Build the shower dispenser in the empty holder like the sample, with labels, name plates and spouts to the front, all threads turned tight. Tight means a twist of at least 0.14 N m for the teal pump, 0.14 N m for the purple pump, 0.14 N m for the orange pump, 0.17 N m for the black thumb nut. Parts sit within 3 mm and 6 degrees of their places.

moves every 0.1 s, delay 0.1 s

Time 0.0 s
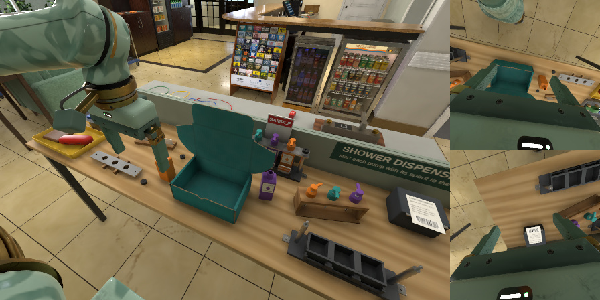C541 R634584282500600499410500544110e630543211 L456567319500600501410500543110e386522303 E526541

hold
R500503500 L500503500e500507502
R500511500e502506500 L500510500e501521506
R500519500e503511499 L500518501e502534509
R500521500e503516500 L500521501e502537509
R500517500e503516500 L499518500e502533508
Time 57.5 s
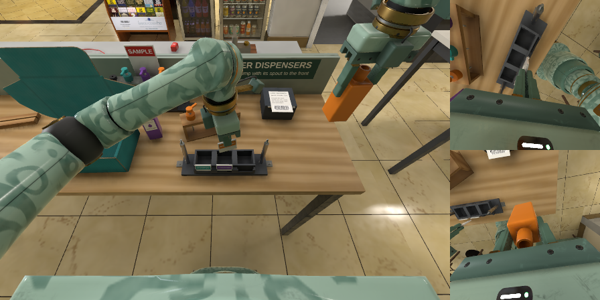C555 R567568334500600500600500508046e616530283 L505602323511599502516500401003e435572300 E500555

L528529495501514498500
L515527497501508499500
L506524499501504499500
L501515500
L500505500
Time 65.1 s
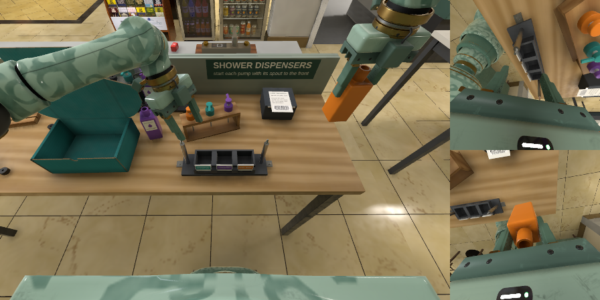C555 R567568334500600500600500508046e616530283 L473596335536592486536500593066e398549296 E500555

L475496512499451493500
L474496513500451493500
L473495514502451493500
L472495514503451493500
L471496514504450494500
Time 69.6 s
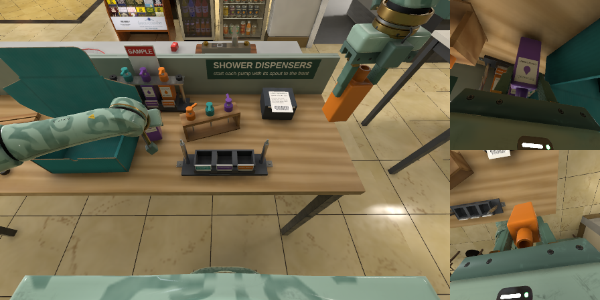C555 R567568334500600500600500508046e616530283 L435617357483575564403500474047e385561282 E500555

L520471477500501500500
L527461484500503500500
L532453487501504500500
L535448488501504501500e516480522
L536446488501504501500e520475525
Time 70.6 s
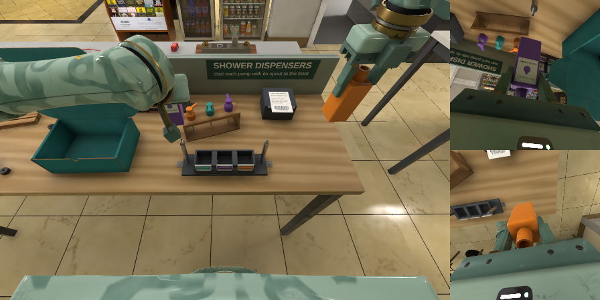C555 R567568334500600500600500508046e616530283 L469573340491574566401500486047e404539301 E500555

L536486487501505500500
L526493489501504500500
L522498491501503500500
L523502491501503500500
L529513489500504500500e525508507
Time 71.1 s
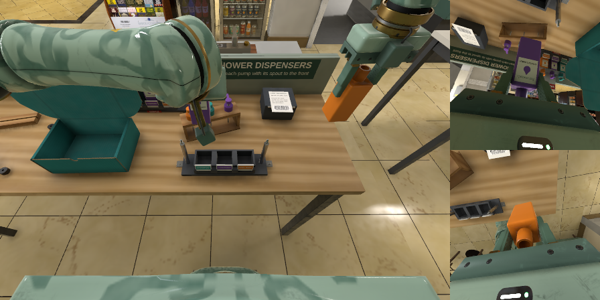C555 R567568334500600500600500508046e616530283 L486569334495574568400499494047e418533306 E500555

L533524487500504500500e530519507
L525538490501503500500
L514547494
L505551496500501499500
L501549497
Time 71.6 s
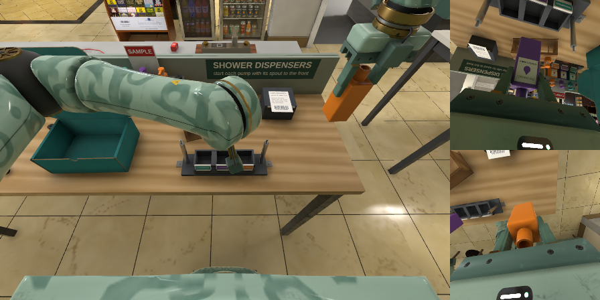C555 R567568334500600500600500508046e616530283 L498587329499573568400499499047e428549307 E500555

L499540498
L499529499
L499515499
hold
hold
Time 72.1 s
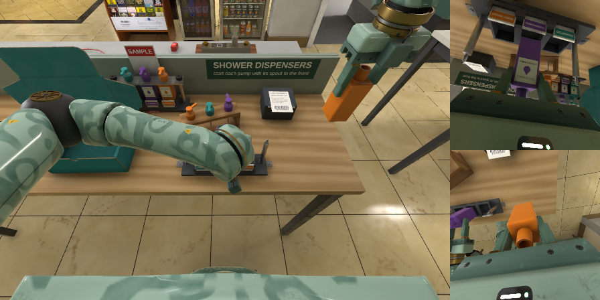C555 R567568334500600500600500508046e616530283 L499603329499573568400500499047e427558305 E500555

hold
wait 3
L500504499501499501500
L500509500
L500510500
L499509499
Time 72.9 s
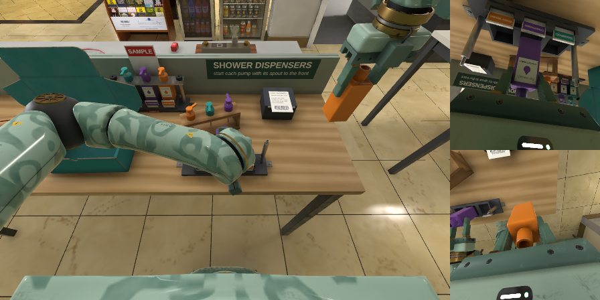C555 R567568334500600500600500508046e616530283 L499606329498573568400499498047e428560304 E500555

L499511499
L500515499
L500517499
L500516499
L500510499
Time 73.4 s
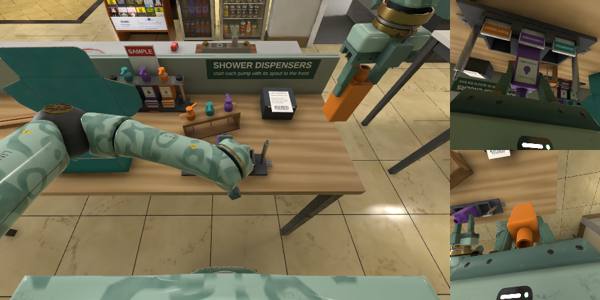C555 R567568334500600500600500508046e616530283 L498614329498573568400499498047e428565302 E500555

hold
hold
hold
L500501499500500500511
hold
hold
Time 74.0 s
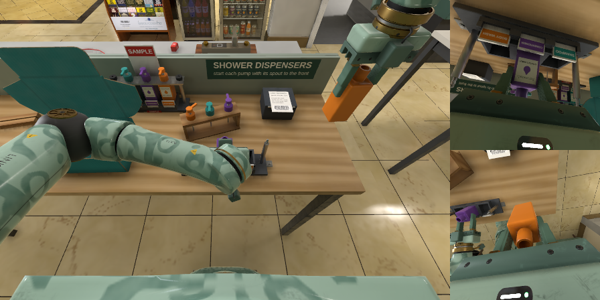C555 R567568334500600500600500508046e616530283 L499616329498573569400499499058e428566302 E500555

hold
hold
hold
L499488499
L499476499
L500468498
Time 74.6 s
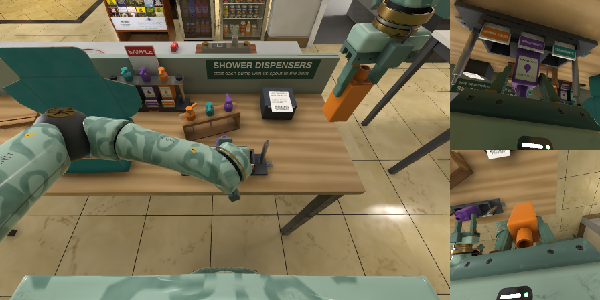C555 R567568334500600500600500508046e616530283 L498611329498573569400499499058e428563303 E500555

R499499499500501500500 L500466498e502480506
R492501499500508500500 L500466499e503477507
R482503498500516500500 L500468499
R470505498500525500500 L500475499
R461507497500533500500 L498482498499500500500
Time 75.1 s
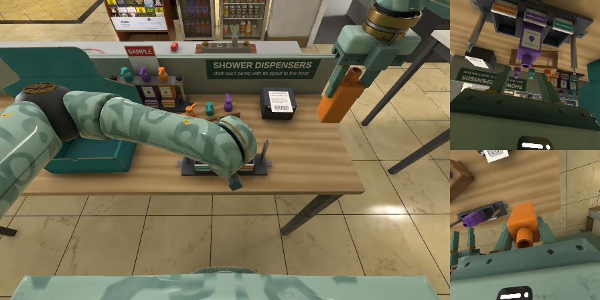C555 R560570333500600500599500486046e613528286 L498595329498573569400499499058e428553306 E500555

R454510496500540500500 L490484495497500500500
R450511496500545501500 L480482491494500500500
R448511496500547501500 L468480485489501500500
R447511496500547500500 L457479480485502500500
R447514495500546500500 L450479477483502500500e447481483
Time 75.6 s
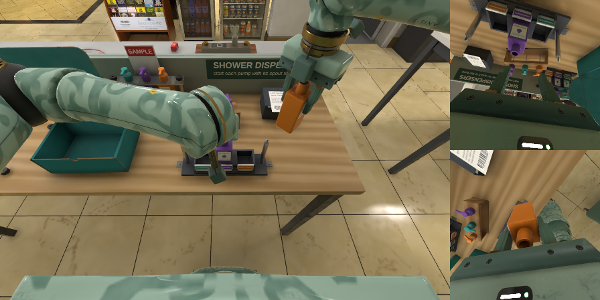C555 R534576332501600499557499418046e596522297 L486585322500582557400499501058e414544304 E500555

R450519495500544501500 L448480475482502501500e445483478
R460528496500536501500 L447480474481502501500e445483472
R472538498500526501500 L448480474481502501500e448483468
R484544499500515501500 L448479475481502501500e451483463
R493544499500507500500 L448479475481502501500e456485460
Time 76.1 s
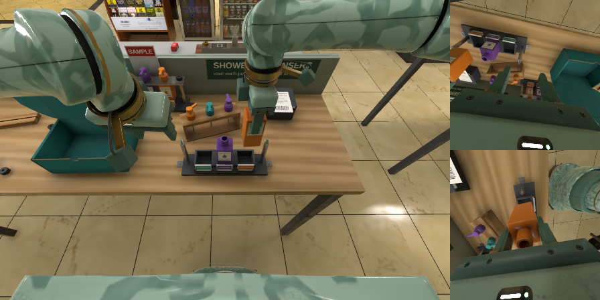C555 R515594330500600499503499400046e581526304 L458574309501596527400500505058e386535289 E500555

R498536499 L451479476482502502500
R499526499 L455482477484502502500
R501513500 L465485483487502501500
L476490488490501501500
L487495493
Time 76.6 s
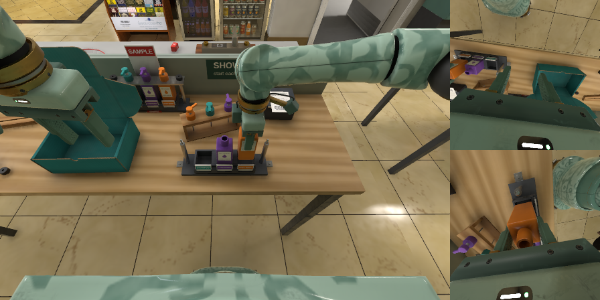C555 R515606330501600500501499400046e580533306 L437565300501600502400500509058e372529272 E500555

hold
hold
hold
hold
R500504499500501500500
R501510499
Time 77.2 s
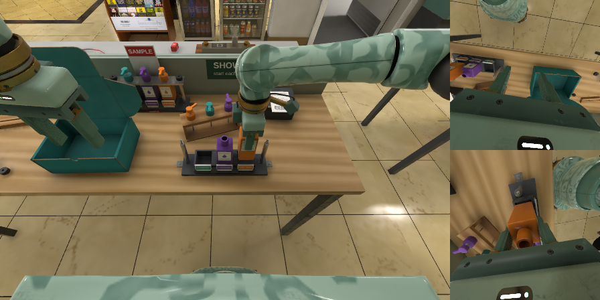C555 R515607330501600499501499400046e580534306 L436565299500600500400500509058e372529271 E500555

R501511500
R500509500
R500511499
R500515499
R500517500
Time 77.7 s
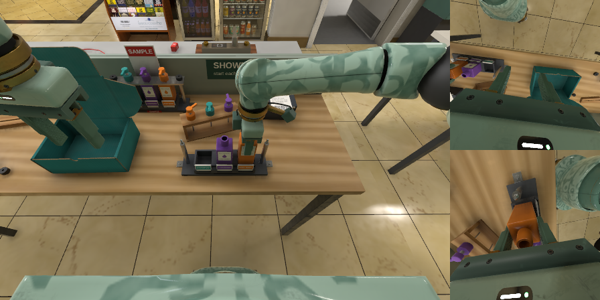C555 R515614330501600499500499400046e579539306 L436565299500600500400500509058e372529271 E500555

R500516499
R500509499
hold
hold
hold
R500500500500500500515
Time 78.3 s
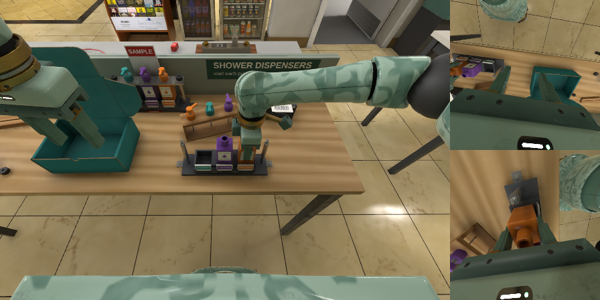C555 R515619330501600499500499400046e579541306 L436565299500600500400500509058e372529271 E500555

hold
hold
hold
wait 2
R500488499
R500476499
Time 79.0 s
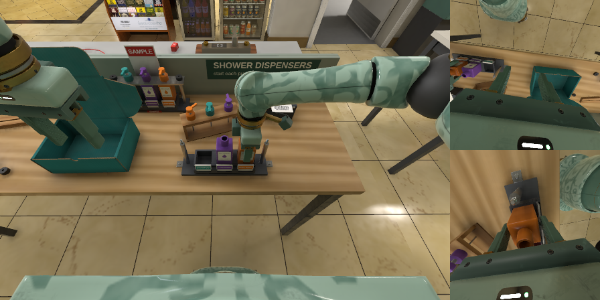C555 R515618330501600499500499400061e579540306 L436565299500600500400500509058e372529271 E500555

R500469500
R500467500
R500468500
R500471499
R499478498
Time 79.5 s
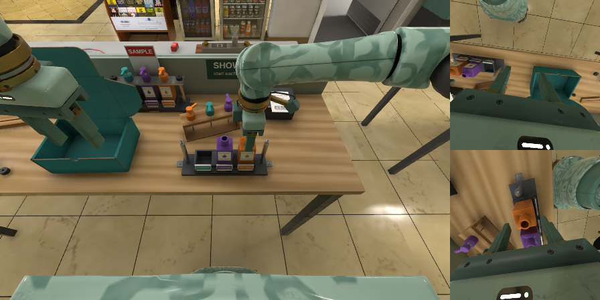C555 R515602330501600500500500400061e580530305 L436565299500600500400500509058e372529271 E500555

R497485496
R488491487
R477495477
R467501468
R462505462500501501500
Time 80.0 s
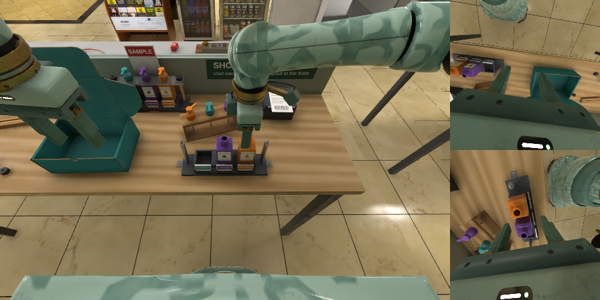C555 R508596324501600500500500400061e574526306 L436565299500600500400500509058e372529271 E500555

R462507460
R464507463
R472506471
R481504480
R490502490
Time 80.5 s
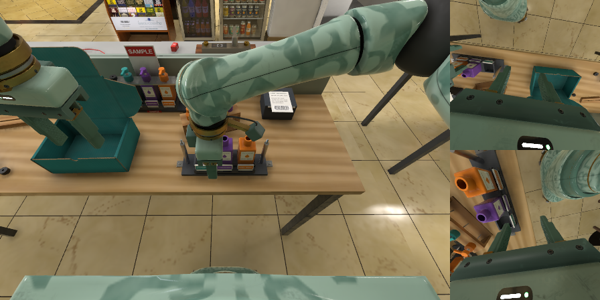C555 R490600306500600500499500400061e559525308 L436565299500600500400500509058e372529271 E500555

hold
hold
R501499500
hold
hold
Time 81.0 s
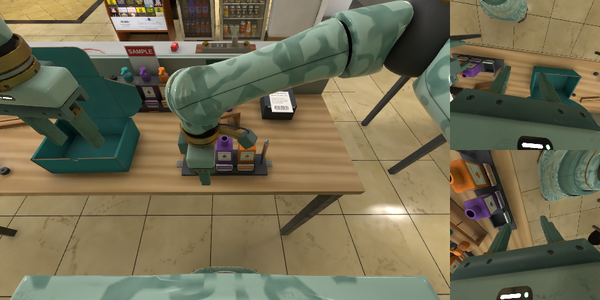C555 R488600304500600500499500400061e558525308 L436565299500600500400500509058e372529271 E500555

hold
B499503498
B498506495
B497510493
B497513491
B496516489
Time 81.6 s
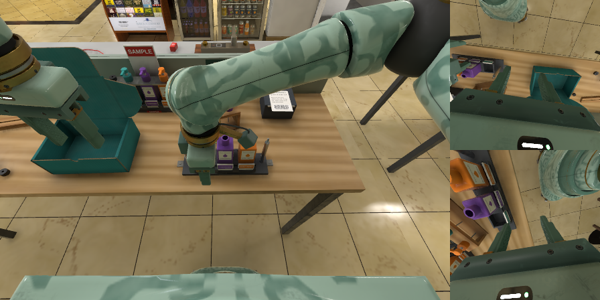C555 R488600304500600500499500400061e557525307 L436565299500600500400500509058e371529271 E500555

B495519487
B494522485
B494525482
B493527480
B493530478
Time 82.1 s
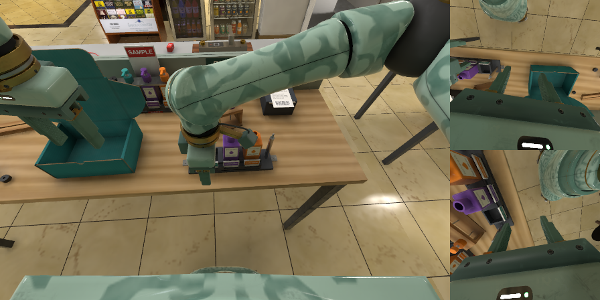C555 R488600304500600500499500400061e557525307 L436565299500600500400500509058e371529272 E500555

B492533477
B491536475
B490538473
B490540472
B490542471
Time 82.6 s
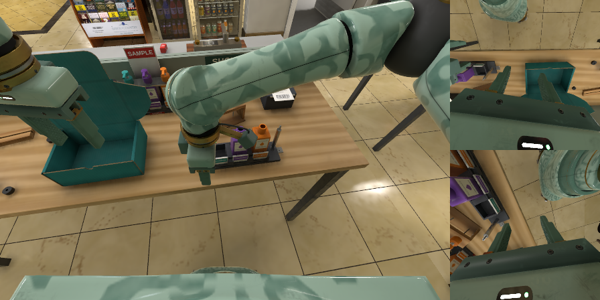C555 R488600304500600500499500400061e557525307 L436565299500600500400500509058e370529272 E500555

B490544469
B489545468
B489547467
B489548466
B489549465
